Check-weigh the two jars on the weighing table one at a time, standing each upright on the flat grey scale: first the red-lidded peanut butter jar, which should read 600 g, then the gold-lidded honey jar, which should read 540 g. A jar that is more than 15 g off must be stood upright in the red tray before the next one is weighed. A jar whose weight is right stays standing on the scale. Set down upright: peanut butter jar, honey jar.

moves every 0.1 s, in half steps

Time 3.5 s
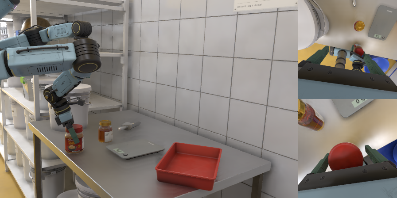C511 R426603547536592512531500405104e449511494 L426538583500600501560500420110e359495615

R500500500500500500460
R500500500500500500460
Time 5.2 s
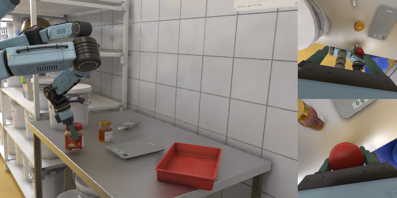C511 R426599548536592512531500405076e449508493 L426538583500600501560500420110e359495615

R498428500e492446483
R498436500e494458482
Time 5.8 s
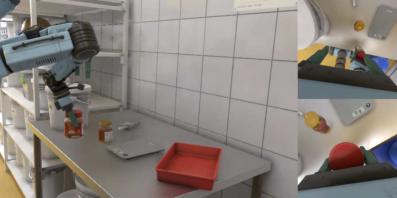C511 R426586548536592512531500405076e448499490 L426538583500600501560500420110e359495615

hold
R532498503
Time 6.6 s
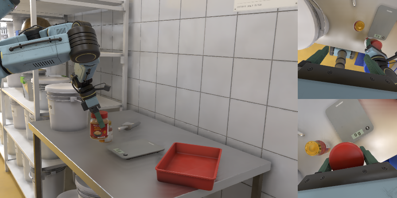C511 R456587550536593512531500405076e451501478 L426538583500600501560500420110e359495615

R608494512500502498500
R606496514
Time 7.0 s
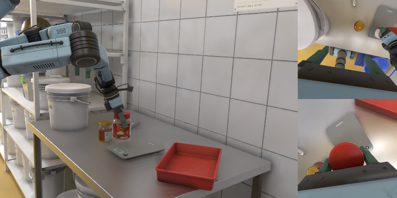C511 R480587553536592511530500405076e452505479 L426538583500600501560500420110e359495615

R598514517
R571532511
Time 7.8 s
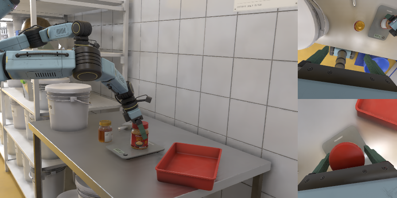C511 R497598557537592512531500405102e452517486 L426538583500600501560500420110e359495615

hold
hold
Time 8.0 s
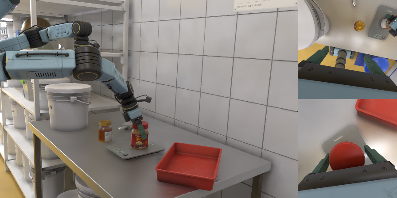C511 R497598557537592512531500405102e452517486 L426538583500600501560500420110e359495615

hold
hold
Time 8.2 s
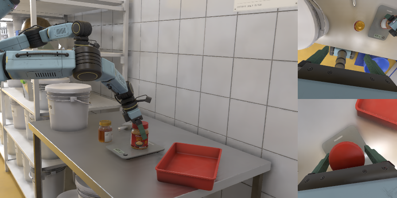C511 R497599556537592512531500405102e452517486 L426538583500600501560500420110e359495615

hold
hold
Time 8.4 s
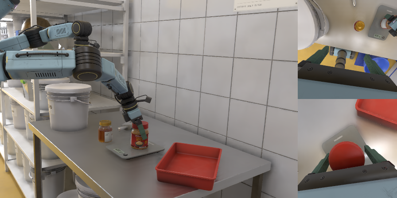C511 R497599556537592512531500405102e452517486 L426538583500600501560500420110e359495615

hold
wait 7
R500500500500500500460
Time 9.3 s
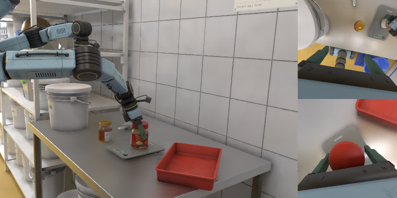C511 R497599556537592512531500405102e452517486 L426538583500600501560500420110e359495615

R500500500500500500460
R500500500500500500460
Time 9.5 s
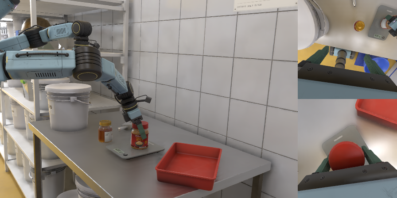C511 R497599556537592512531500405080e452517486 L426538583500600501560500420110e359495615

R500500500500500500460
R500500500500500500460
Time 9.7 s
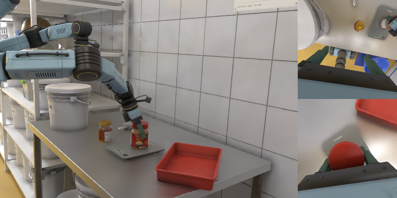C511 R497599556537592512531500405076e452517486 L426538583500600501560500420110e359495615

R500500500500500500490
R500490500500500500490
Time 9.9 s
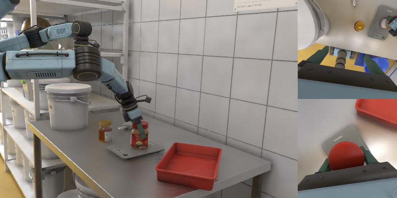C511 R497599556536592511531500405076e452517486 L426538583500600501560500420110e359495615

R500472500500500500490e498476496
R500446502
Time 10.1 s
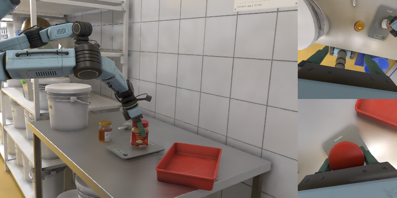C511 R497596556536592511531500405076e452515486 L426538583500600501560501420110e359495615

R500428502
R498428500
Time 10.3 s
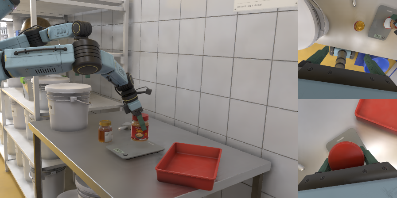C511 R497588556537592511531500405076e452511484 L426538583500600501560500420110e359495615

R500446500
R500468500
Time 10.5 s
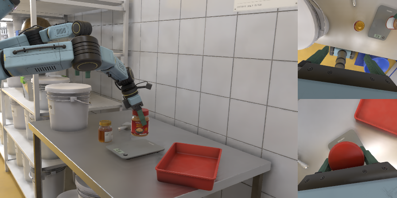C511 R497583556536592511530500405076e452508483 L426538583500600501560500420110e359495615

R500484500
R498494500
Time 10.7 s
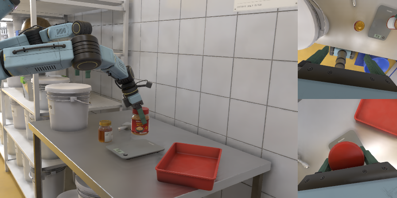C511 R497582556536592511530500405076e451508483 L426538583500600501560500420110e359495615

hold
hold
R516488476500502500500
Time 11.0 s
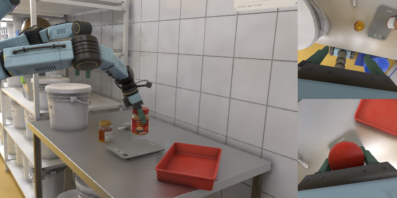C511 R497582556537592511530500405076e451508483 L426538583500600501560500420110e359495615

R534480451502504500500
R551482425502504500500
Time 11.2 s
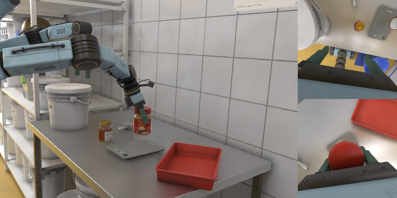C511 R500581552537592511529500404076e452507479 L426538584500600501560500420110e359495615

R556492414500504500500
R560496412500506500500
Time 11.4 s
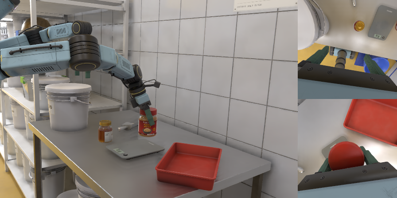C511 R507580542537592511528500404076e453508472 L426538583500600501560500420110e359495615

R562498412
R562498412500504500500e500508458
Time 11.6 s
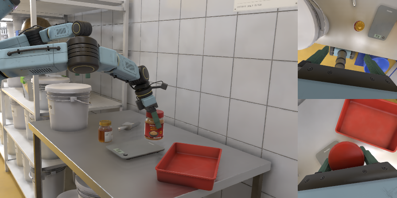C511 R514580533537592510526500403076e453510467 L426538583500600501560500420110e359495615

R560500412500506498500e501508466
R562498410500506498500e501514468
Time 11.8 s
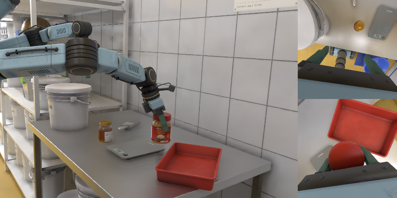C511 R521580523537592510524500403076e453510463 L426538583500600501560500420110e359495615

R562502410500504500500e499520472
R562504410500504500500e500520482
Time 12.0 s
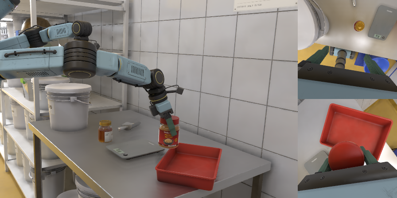C511 R528581513537592509523500403076e453513459 L426538583500600501560500420110e359495615

R558512416500506498500e501522492
R551536425500506498500
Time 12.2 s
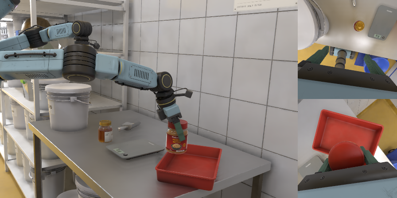C511 R535583504538592509521501402076e453515459 L426538583500600501560500420110e359495615

R541560440498504500500
R523570468
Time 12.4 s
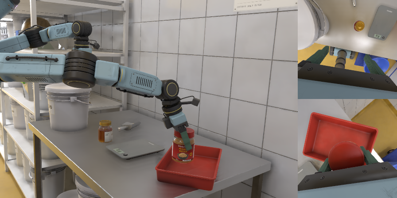C511 R540590497537592508519500402076e454521461 L426538583500600501560500420110e359495615

R507566491500502500500
R498550502
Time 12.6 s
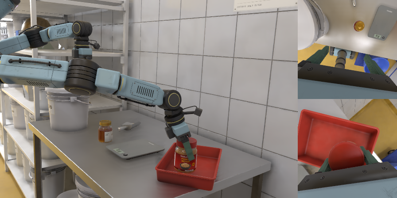C511 R541598495537593507519500402076e454526463 L426538583500600501560500420110e359495615

R498534502500500498526
R498516502
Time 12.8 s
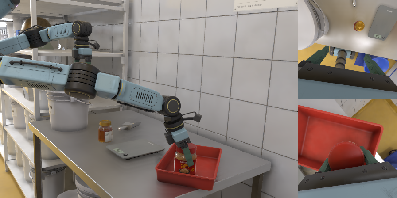C511 R541602496538592507518500402078e454529464 L426538583500600501560500420110e359495615

hold
hold
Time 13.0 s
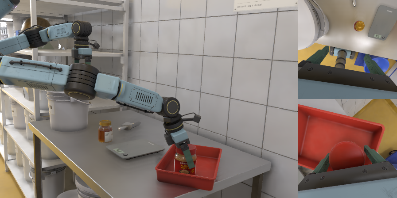C511 R541602496538592507519500402102e454529464 L426538583500600501560500420110e359495615

hold
hold
hold
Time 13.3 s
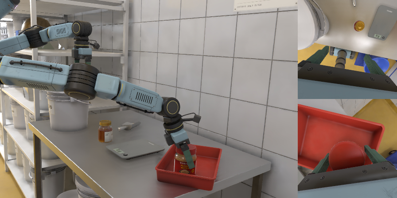C511 R541602496538592507519500402102e454529464 L426538583500600501560500420110e359495615

R490472499
R480442498
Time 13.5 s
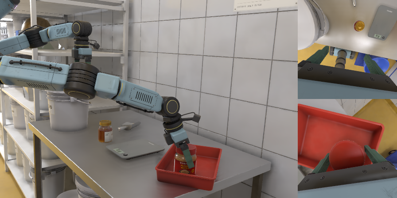C511 R540600496538592507519500402102e454527462 L426538583500600501560500420110e359495615

R470418499500496500500
R459414510500488500500
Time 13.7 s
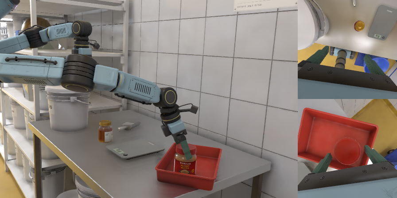C511 R537591496538592508520500402102e453520456 L426538583500600501560500420110e359495615

R443434535502478498500
R429460557502470496508e484462453
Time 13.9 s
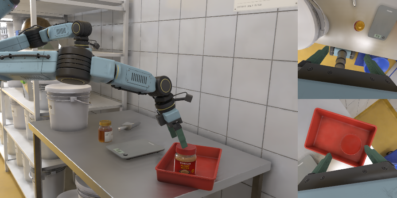C511 R531583499538592511527500404102e451515449 L426538583500600501560500420110e359495615

R424482571501468494500
R425496577503466494500
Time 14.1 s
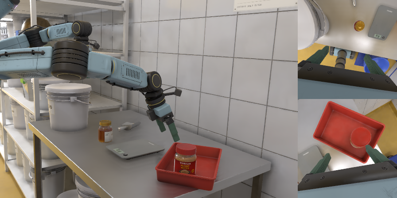C511 R523581506539591516539500408110e450512445 L426538583500600501560500420110e359495615

R425506579504466496500
R425508579504466496500
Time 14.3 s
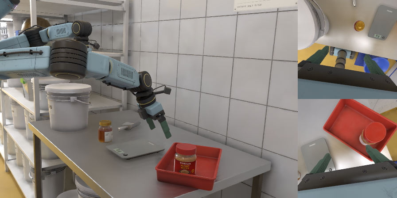C511 R514581514539590522550500414110e449512444 L426538583500600501560500420110e359495615

R423508582504466496500
R425506579504468496500e503494514
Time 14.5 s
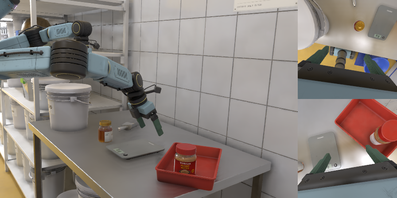C511 R506582523537589528561500421110e450512445 L426538583500600501560500420110e359495615

R425506579506466495500e506494522
R425508579506466495500e506496524
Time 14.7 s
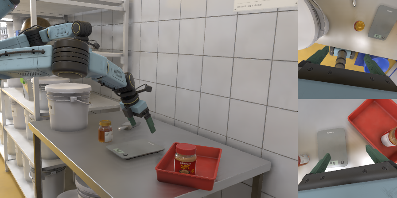C511 R497583532535587534571500429110e450511447 L426538583500600501560500420110e359495615

R425508577506466497500e509502531
R423508578506466497500e509502535
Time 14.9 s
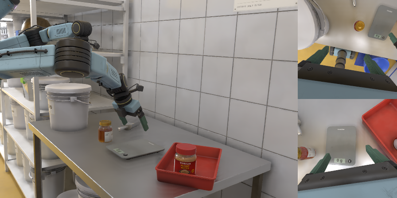C511 R489584540531586540579500439110e451511450 L426538583500600501560500420110e359495615

R423506580506468497500
R423506578506468497500
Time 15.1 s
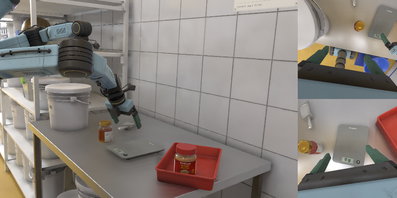C511 R480585549527585546586500449110e452511455 L426538583500600501560500420110e359495615

R421508578506466497500
R421508578506466497500
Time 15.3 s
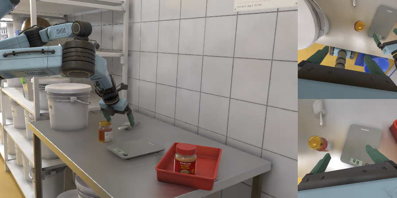C511 R471586557521584550592500460110e453512459 L426538583500600501560500420110e359495615

R423506580506466497500e505504556
R425506575506468497500e503502558
